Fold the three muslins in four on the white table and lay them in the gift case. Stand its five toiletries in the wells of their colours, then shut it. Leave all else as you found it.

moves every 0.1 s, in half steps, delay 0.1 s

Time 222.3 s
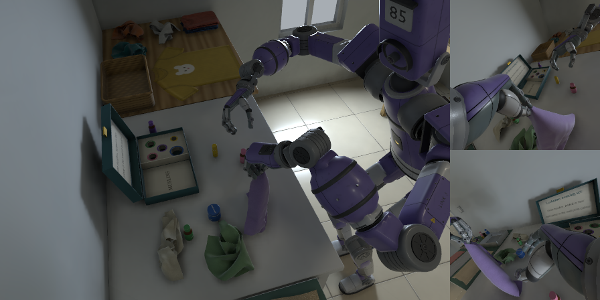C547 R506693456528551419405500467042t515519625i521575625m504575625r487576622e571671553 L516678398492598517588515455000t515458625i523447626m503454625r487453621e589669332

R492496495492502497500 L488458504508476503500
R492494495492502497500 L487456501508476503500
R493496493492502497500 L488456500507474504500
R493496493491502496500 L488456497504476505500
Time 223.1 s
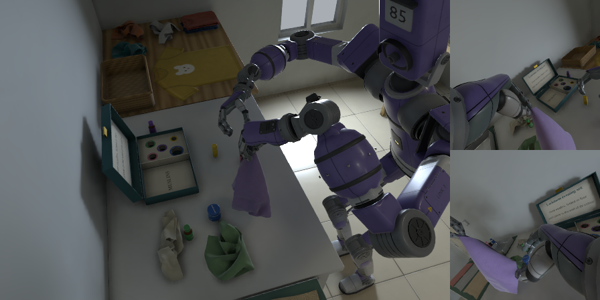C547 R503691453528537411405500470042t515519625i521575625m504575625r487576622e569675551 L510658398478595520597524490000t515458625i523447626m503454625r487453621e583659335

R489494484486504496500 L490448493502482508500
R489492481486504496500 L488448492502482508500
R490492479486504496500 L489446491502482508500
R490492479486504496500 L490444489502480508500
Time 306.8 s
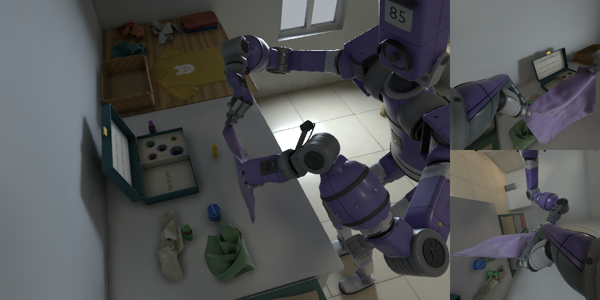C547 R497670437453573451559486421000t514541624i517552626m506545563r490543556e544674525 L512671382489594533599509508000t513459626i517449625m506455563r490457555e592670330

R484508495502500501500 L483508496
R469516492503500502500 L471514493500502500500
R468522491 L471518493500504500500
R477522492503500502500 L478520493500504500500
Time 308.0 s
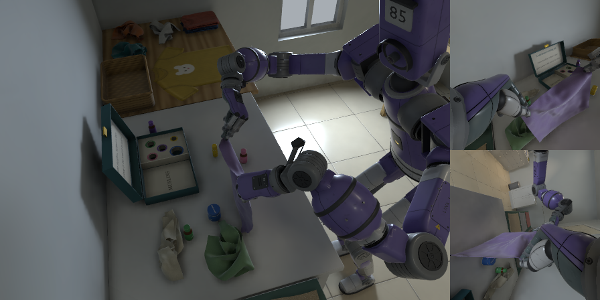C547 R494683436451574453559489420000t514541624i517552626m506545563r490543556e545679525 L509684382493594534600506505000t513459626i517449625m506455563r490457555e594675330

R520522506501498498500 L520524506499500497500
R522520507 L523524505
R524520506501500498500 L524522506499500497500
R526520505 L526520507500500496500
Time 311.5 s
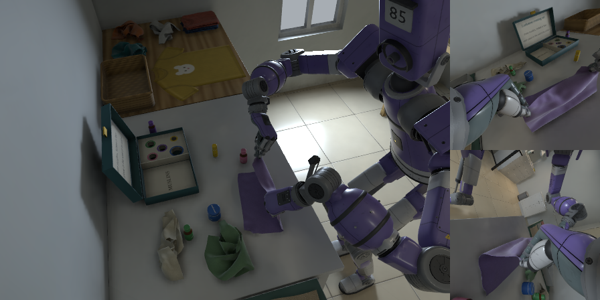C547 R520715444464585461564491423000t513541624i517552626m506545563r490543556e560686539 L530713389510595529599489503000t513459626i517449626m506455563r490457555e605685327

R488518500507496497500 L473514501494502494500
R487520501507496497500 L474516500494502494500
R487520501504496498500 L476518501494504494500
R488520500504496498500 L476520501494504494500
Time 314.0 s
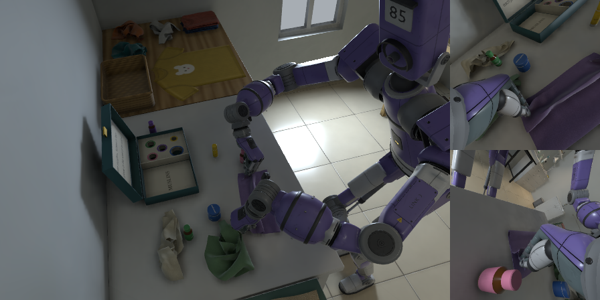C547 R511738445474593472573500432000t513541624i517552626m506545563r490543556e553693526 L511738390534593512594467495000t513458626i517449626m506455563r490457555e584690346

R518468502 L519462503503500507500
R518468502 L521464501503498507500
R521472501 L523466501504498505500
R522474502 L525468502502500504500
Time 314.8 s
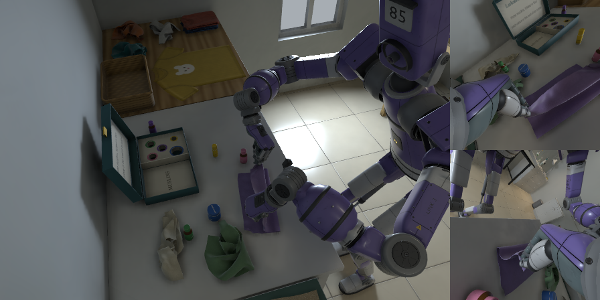C547 R520725446474592472573500432000t513541624i517552626m506545563r490543556e555689532 L521722391524596516597477495000t513459626i517449626m506455563r490457555e592686336

R529478502 L537476502500500507500
R529482502 L538480503500500507500
R532486502 L539484502502500508500
R534494503 L539494502502500508500
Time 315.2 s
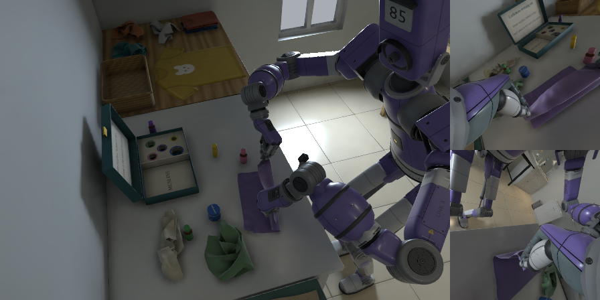C547 R527720446474592472573500432000t513541624i517552626m506545563r490543556e556687535 L529717391518597516598483495000t513459626i517449625m506455563r490457555e598685332

R534504503e511492516 L541504503501500506500
R528512501 L534512503500500504500
R521518501 L525518502
R503516499 L503518499
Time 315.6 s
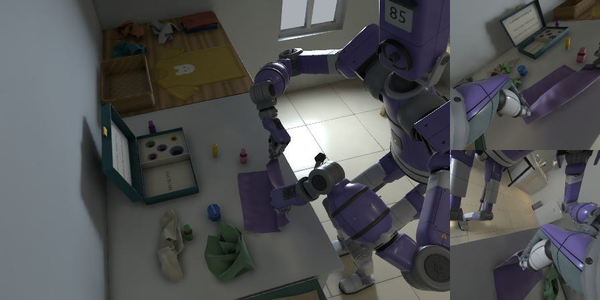C547 R534720447474592472573500432000t513541624i517552626m506545563r490543556e559685539 L537717392512598517599489495000t513459626i517449625m506455563r490457555e605686328

R484512499 L479514499500502496500
R466510497 L461510498502502494500
R457508496 L452508497500500496500e466498516
R456508498 L452510497499500494500
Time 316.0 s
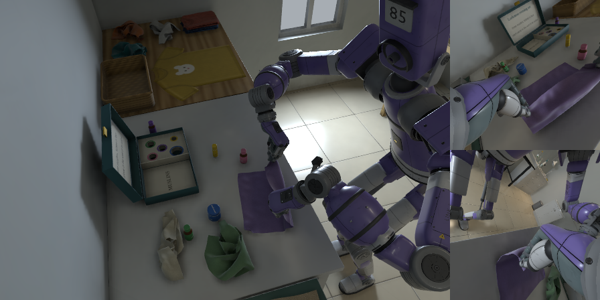C547 R531723447474593472573500432000t513541624i517552626m506545563r490543556e558687537 L534720391514598517599486494000t513459626i517449625m506455563r490457555e603687329

R459510497 L454510497499500494500
R462514497 L459514497500500493500
R466516497500500500500 L462518497500498493500
R471520498 L463522498500498493500
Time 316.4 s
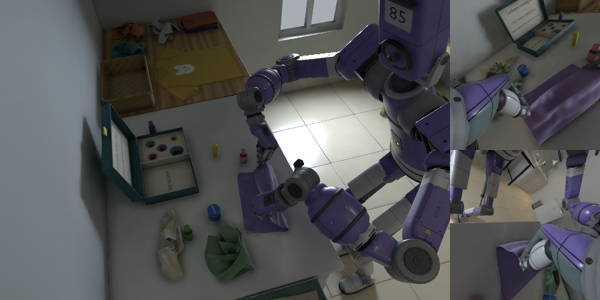C547 R522726446474593472573500432000t513541624i517552626m506545563r490543556e555689533 L524723391520597517598481494000t513459626i517449625m506455563r490457555e595687334

R472522499 L465526499498500492500
R475524498 L469528499498500492500
R477526499 L472530499498500492500
R479526499 L475532498500500493500
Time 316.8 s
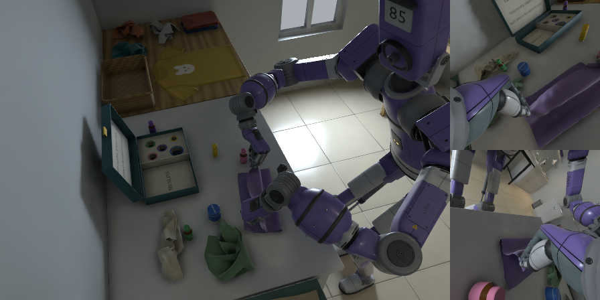C547 R516730445475593472573499432000t513541624i517552626m506545563r490543556e553691529 L517729390526595516597474495000t513459626i517449626m506455563r490457555e589688339

R482528498 L478536498500500493500
R486530500 L482538498498500492500
R488528500 L484536499498500492500
R493516500 L490520501
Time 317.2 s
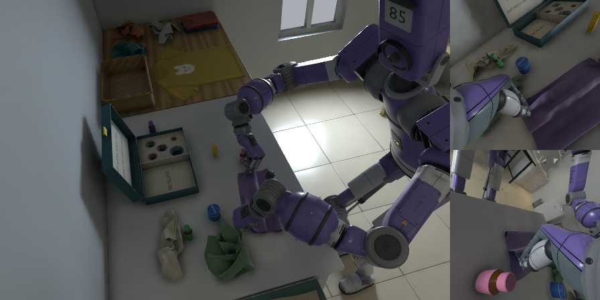C547 R512737445475593472573499432000t513541624i517552626m506545563r490543556e553693526 L512736390533593516595468495000t513458626i517449626m506455563r490457555e585690344

R496506500
hold
L501500498
hold
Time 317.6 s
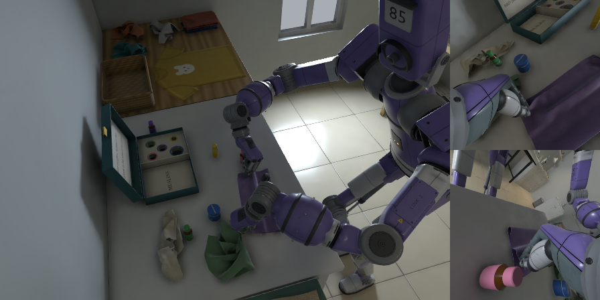C547 R510739445475593472573500432000t513541624i517552626m506545563r490543556e553694525 L511739390534593515594466495000t513458626i517449626m506455563r490457555e583691346

L498500499
R493500500 L491500499
R488500500 L484500499
R491500499 L488500500
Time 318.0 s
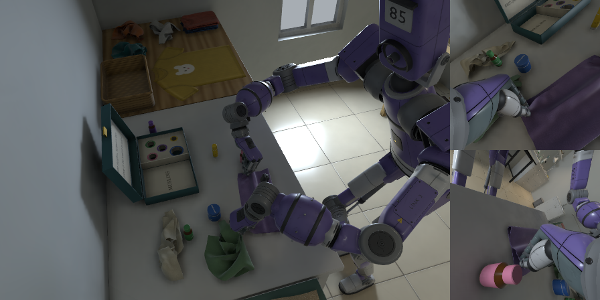C547 R509739445474593472573500432000t513541624i517552626m506545563r490543556e552694525 L510739390534593515594466495000t513458626i517449626m506455563r490457555e583691346

hold
hold
hold
hold
Rt502504498i500495498m500500502r500499502 Lt503488496i502511496m500500502r500501503
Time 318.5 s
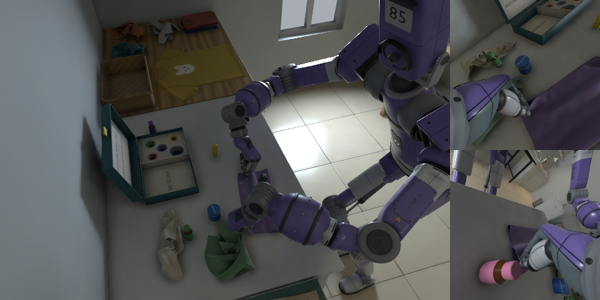C547 R509739445474593472573500432000t513541624i517552626m506545563r490543556e552694524 L509739390534593515594466495000t513458626i517449626m506455563r490457555e582690347

Rt502495500i499505500m500499506r500498506 Lt502502499i499496500m500501507r500501505
Rt502489500i499512500m500497509r500497507 Lt502511499i498485501m500500508r500504507
Rt502489500i499513500m500499504r500498507 Lt502512499i498485500m500500506r500502507
Ri499509500m500500502r500500505 Lt501510499i498488498m500500505r500501506
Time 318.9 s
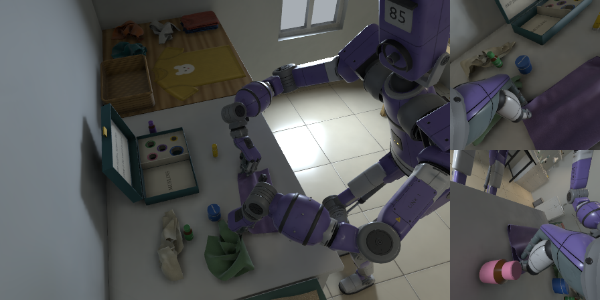C547 R509739445474593472573500432002t515534624i516559625m507543570r490540563e552694524 L509739390534593515594466495001t515465625i516441627m506456570r490460562e582690347

Rt500497500i499503500m500500502 Lt500504500i499496499r500499503
Rm500500502
Rm500500502 Li500501500
Rm500501502 Li500501500
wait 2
R500484500 L498486499
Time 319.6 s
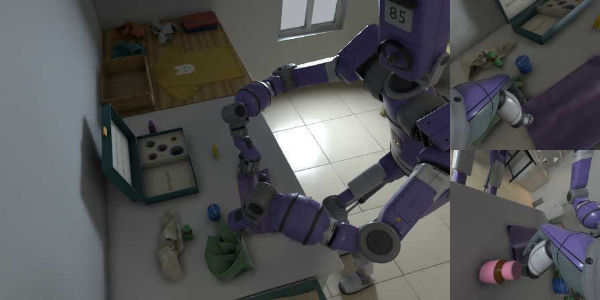C547 R509739445474593472573500432011t515529624i515565625m507543574r490540566e552694524 L509739390534593515594466495011t515471625i515435625m507456574r490460566e582690347

R500468500e494482506 L497470498
R500462500 L496464495
R500462500 L499468494
R500464500 L498468496
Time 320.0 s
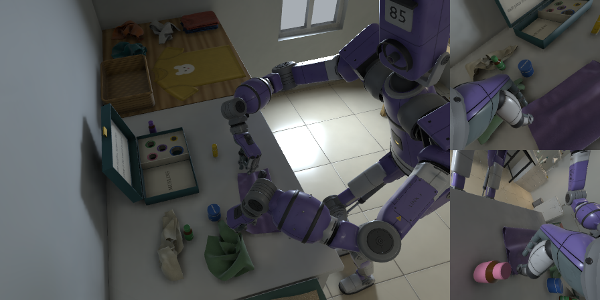C547 R509733445474593472573500432011t515529624i515565625m507544574r490540566e551691525 L508734389534593515594467495011t515471625i515435625m507456574r490460566e581688346

R500464500 L498466496
R500478500 L498480499
L500494500
hold
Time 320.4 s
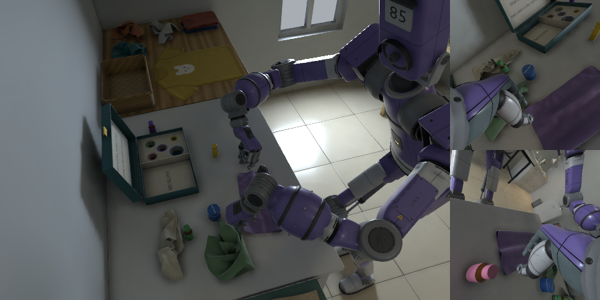C547 R509726445474593472573500432011t515529624i515565625m507544574r490540566e550689525 L508728388534593515594467495011t515471625i515435625m507456574r490460566e581686346

R500500500
R499498502501502498500 L500500500500502500500t500502500i500498500
R498486506504512493500 L504498500501512503500t500508500i500492500
R498476511507522490500 L508494498500526507500t500513500i500487500e509494487
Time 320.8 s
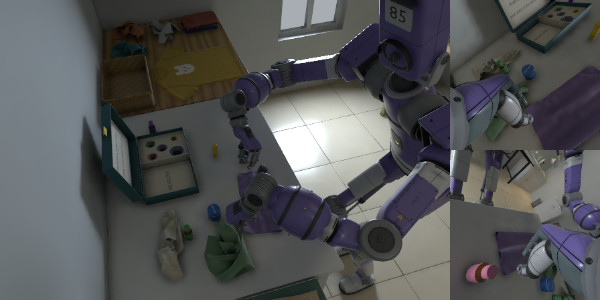C547 R509726445475593473572499430011t515529624i515565625m507544574r490540566e550689525 L508728389534593515594467493013t515473625i515434625m507456574r490460566e581686346

R497472512507526485500 L509494497501532510500t500513500i500487500
R499472513507526485500 L511496498501532510500
R497472515507526485500 L510498499501530510500
R497472515507528485500 L510496499501530510500
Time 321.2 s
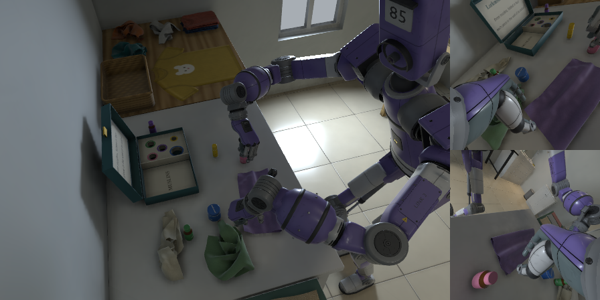C547 R508720449480597483557497418011t515529624i515565625m507544574r490540566e550686527 L510727388530595507592473471033t515486625i515420625m506456574r490460566e583685343

R497474515508528484500 L510498499501532510500
R498474518510526485500 L510498499501532510500
R498474518509526487500 L510500499500532507500
R498476518507526485500 L511500502500532507500
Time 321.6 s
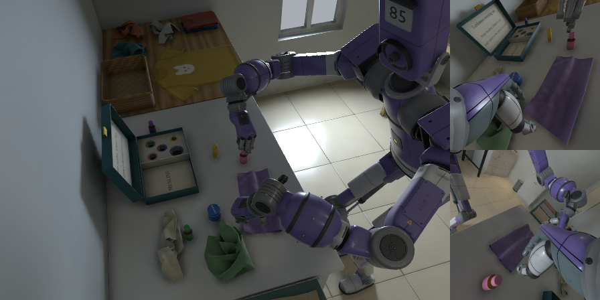C547 R508714453489599493538497408011t515529624i515565625m507544574r490540566e549682529 L512726387523597501584480450034t515487625i515419625m506456574r490460566e585686341

R498476518507526485500 L511500502501532510500
R497476519507526485500e501478513 L509500501501530510500
R499478521504526483500 L509500501502528508500
R498478522500526481500 L509500504503528507500
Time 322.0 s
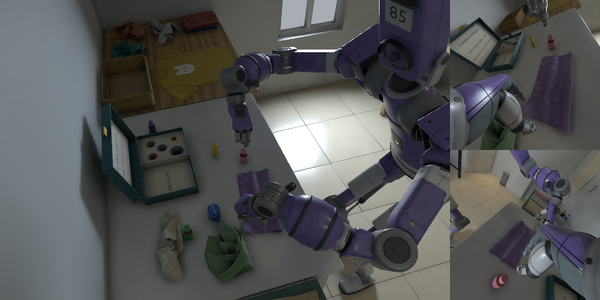C547 R508709457500600499518499402011t515529624i515565625m507544574r490540566e550679532 L514726388516599497571486431034t515487625i515419625m506456574r490460566e587686340

R498478525499526480500 L509504504504528505500
R498478525496526481500 L509506501504528505500
R499480528496526481500 L509506501504528505500
R499482528497526479500 L509506504504526505500
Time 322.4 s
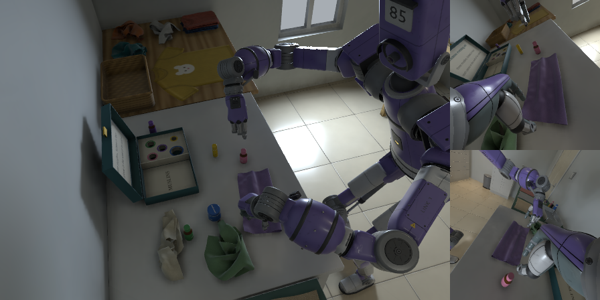C547 R508704462514599496498496400011t515529624i515565625m507544574r490540566e552676535 L516727388511599496555491417034t515487625i515419625m506456574r490460566e588687340

R499480531497526479500 L509508504506526506500
R500480529496526481500 L509510504506528506500
R499482531496526481500 L509512504504528505500e496500502
R501482532497526479500 L508514505504528505500
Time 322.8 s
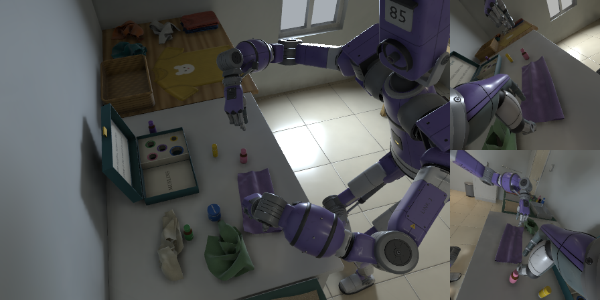C547 R509699468528595489477495403011t515529624i515565625m507544574r490540566e555674540 L517729389506600499536497407034t515487625i515419625m506456574r490460566e588689340

R501482532497524479500 L507514504504526505500
R503484533496524481500 L509514504504526505500
R502484534496526481500 L508514505504528505500
R503486533498524482500 L506514506504526505500
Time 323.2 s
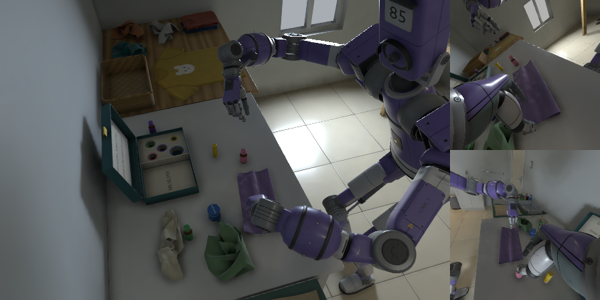C547 R510696475539590479458497409011t515529624i515565625m507544574r490540566e559672544 L519732390501600501516501401034t515487625i515419625m506456574r490460566e588690341

R500490522499516487500 L505510503502516504500
hold
hold
hold
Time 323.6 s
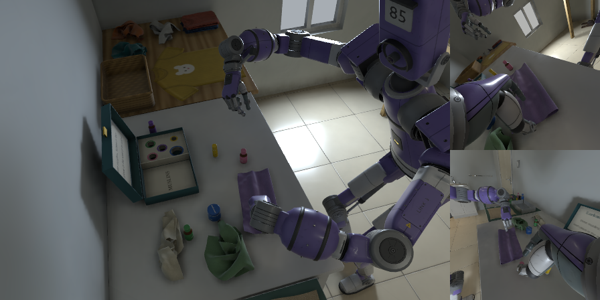C547 R510694479543586475450500414011t515529624i515565625m507544574r490540566e562670547 L520734391499600502507502400034t515487625i515419625m506456574r490460566e587691342

L500514500
L500528500
L499530502
L499522502
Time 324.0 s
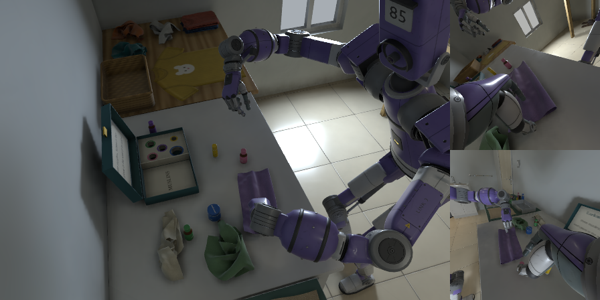C547 R510694479543587475450500414011t515529624i515565625m507544574r490540566e562670547 L520738391499600502507502400034t515487625i515419625m506456574r490460566e588692343

L500514500
L500512500
L500508500
L500504500
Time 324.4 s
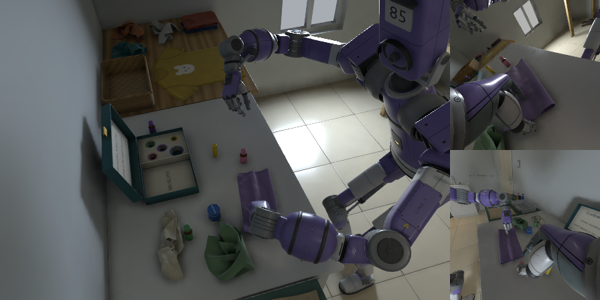C547 R510694479543587475450500413011t515529624i515565625m507544574r490540566e562670547 L520740391499600502507502400035t515487625i515419625m506456574r490460566e588693344

hold
Lt500500499
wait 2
Lt500497500i500503500
Lt500491500i500508500
Lt500488500i500512500
Lt500489500i500512500
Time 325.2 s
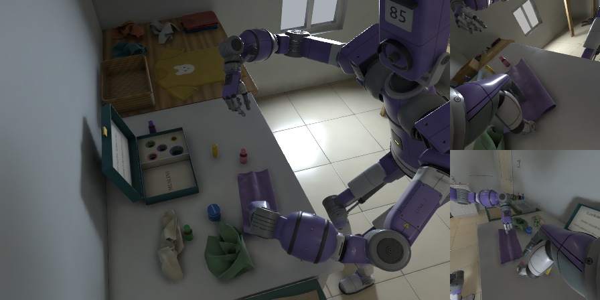C547 R510694479543587475450500413011t515529624i515565625m507544574r490540566e562670547 L520741391499600502507502400028t515484624i515425625m506456574r490460566e588693344

Lt500491500i500505500
Lt500498500i500504500
Lt500498500
Lt500497500
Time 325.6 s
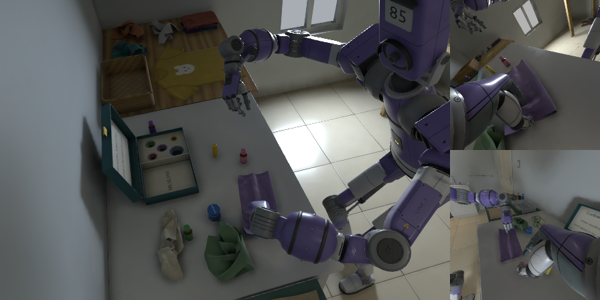C547 R510694479543587475450500413011t515529624i515565625m507544574r490540566e562670547 L520741391499600502507502400016t515476624i515432626m506456574r490460566e588693344

Li500505499m500500499
Lt501492498i501510497m500500497r500500497
Lt501491498i501510498
Li501506499m500500497r500500497
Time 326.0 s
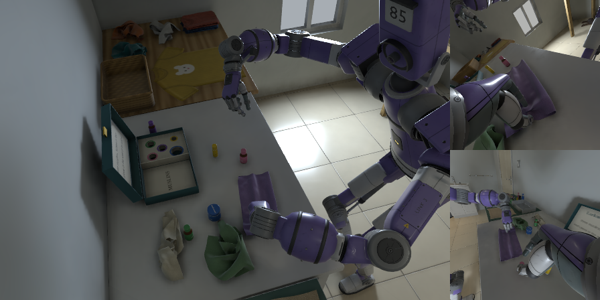C547 R510694479543587475450500413011t515529624i515565625m507544574r490540566e562670547 L520741391499600502507502400008t515471623i516440624m507456572r490460564e588693344

Lm500500497r500500497
L500502500t500499500m500500497
Lt500501501i500499501m500500497r500500497
Lt500500501i500500501r500499498
Lt500495499i501505499m500500498
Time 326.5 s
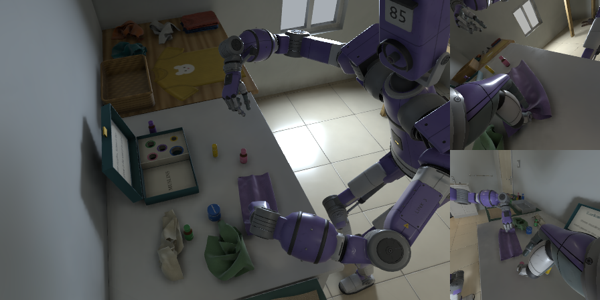C547 R510694479543587475450500413011t515529624i515565625m507544574r490540566e562670547 L520741391499600502507502400002t516467623i516443624m507456568r490460560e588694344

Lt500491498i501509497m500500498r500499498
Lt500490497m500500497
Li501507498r500499498
Lm500499498r500499498
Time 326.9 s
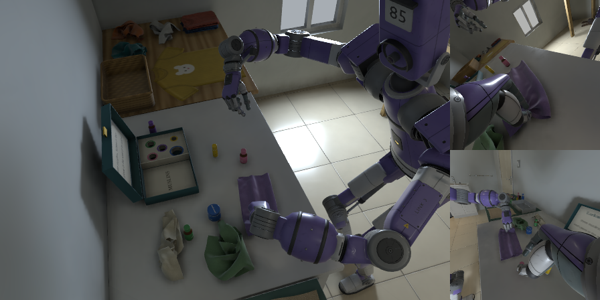C547 R510694479543587475450500413011t515529624i515565625m507544574r490540566e562670547 L520741391499600502507502400000t515464623i517447623m507456565r490458558e588694344

hold
Lt501492498i501507497
hold
hold
Lt501491498i501507498
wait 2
Lt501490497i501508497
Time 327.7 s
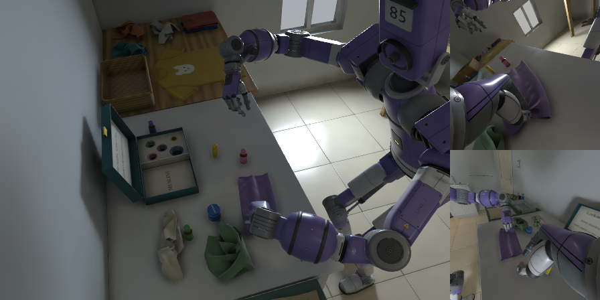C547 R510694479543587475450500413011t515529624i515565625m507544574r490540566e562670547 L520741391499600502507502400000t514463623i517448624m507455563r490457556e588694344

hold
hold
Lt502490497
hold
Li502509497
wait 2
Lt502489497
hold
Li501509497
hold
Lt502488496
L501496503498500499500i501509496
L501482506
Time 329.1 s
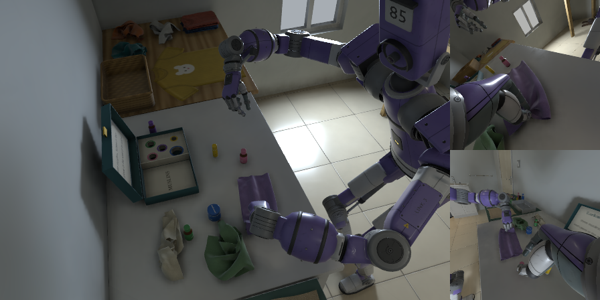C547 R510694479543587475450500413011t515529624i515565625m507544574r490540566e562670547 L520740391499600502507502400000t515463624i518449624m507455563r490457556e588693344

L499470509497500501500
L498466511497500501500
L497468515496500500500
L497470519494500498500
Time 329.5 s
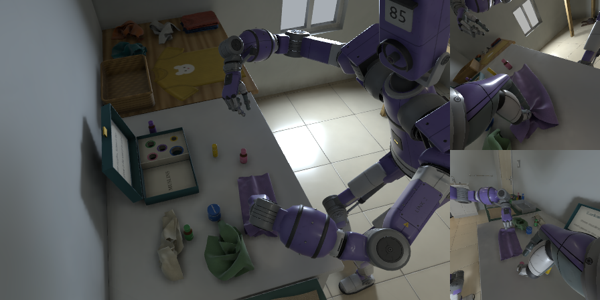C547 R510694479543587475450500413011t515529624i515565625m507544574r490540566e562670547 L520734393499600500507500400000t515462624i518449624m507455563r490457556e587692344

L498470522494500498500
L498470525494500498500
L497476527494500498500
L497480527494500501500e483484508
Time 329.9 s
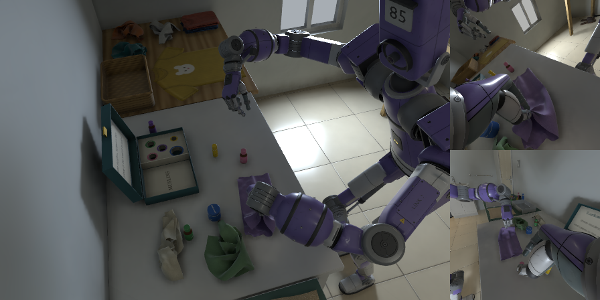C547 R510694479543587475450500413011t515529624i515565625m507544574r490540566e562670547 L519728398500600495507495400000t515462624i518449624m507455563r490457556e583689345

L498482529494500501500
L498484532494500498500
L499488535494500498500
L496490536494500501500
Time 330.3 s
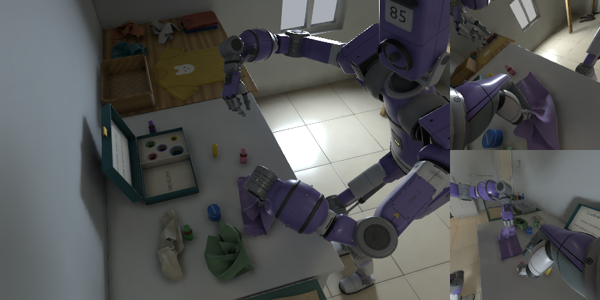C547 R510694479543587475450500413011t515529624i515565625m507544574r490540566e562670547 L518724404501600490507490401000t515462624i518449624m507455563r490457556e579686348

L498494529
L499496513498500499500
hold
hold
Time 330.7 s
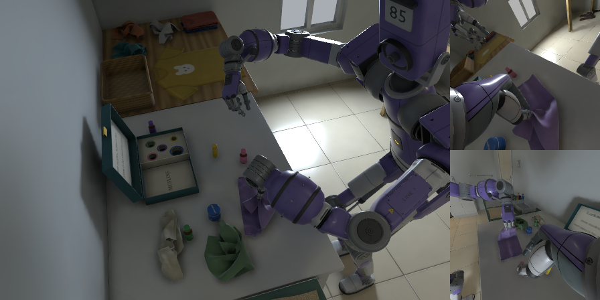C547 R510694479543587475450500413011t515529624i515565625m507544574r490540566e562670547 L518723409501599488507488401000t515462624i518449624m507455563r490457556e576685351

hold
hold
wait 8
L501506479503500502500
L504514460506500502500
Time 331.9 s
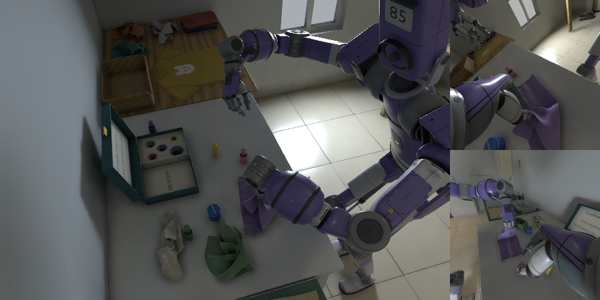C547 R510694479543587475450500413011t515529624i515565625m507544574r490540566e562670547 L518723409501599488507488401000t515462624i518449624m507455563r490457556e576685351

L505520456507500500500
L504522457507500500500
L503524459507500500500
L503530462509500501500
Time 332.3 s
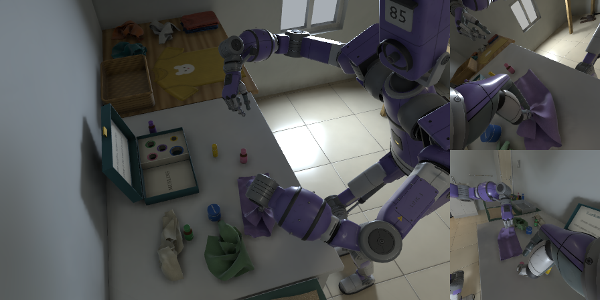C547 R510694479543587475450500413011t515529624i515565625m507544574r490540566e562670547 L519727399500600494507494400000t515462624i518449624m507455563r490457556e581687346

L504534464509500501500
L503536469507500500500
L501538472
L500538478
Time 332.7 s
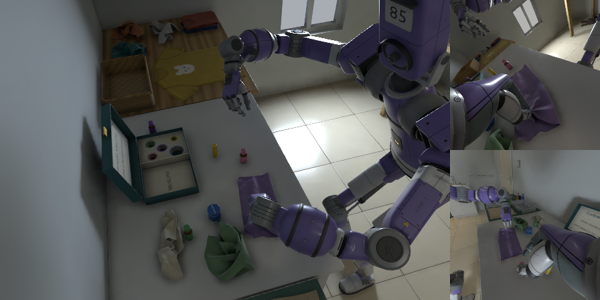C547 R510694479543587475450500413011t515529624i515565625m507544574r490540566e562670547 L520735392500600500507500400000t515462624i518449624m507455563r490457556e586691343

L500524488i501510496
hold
hold
hold
hold
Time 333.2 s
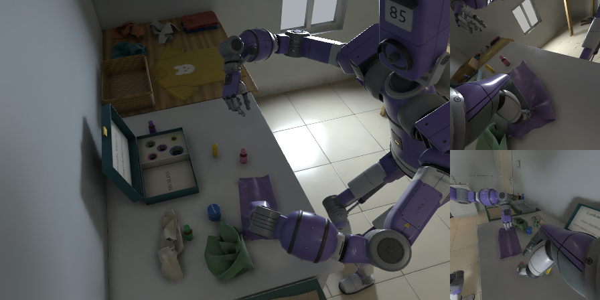C547 R510694479543587475450500413011t515529624i515565625m507544574r490540566e562670547 L520739389500600500507500400000t514462624i517449624m507455563r490457556e587693343

Li502509496
Lt502496498i501501499m500500502r500500502
Lt501510500i499486501m500503505r500502506
Lt501519501i498476501m499500507r500503507
Lt500519501i498478501m499500505r500501506
Lm500500503r500500505
